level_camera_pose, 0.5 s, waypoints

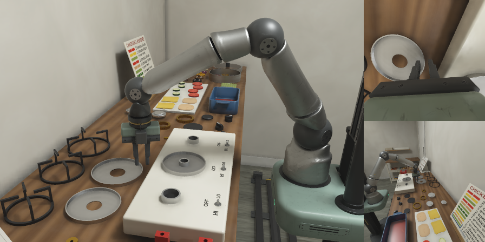R -118 480 849, 1 100 0, 99 -1 16, 21. Base. Camera 518, 0 38 93, 100 -1 0
R471620462501600500599499516021 B500500500

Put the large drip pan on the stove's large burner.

R471625462500600500599500516021
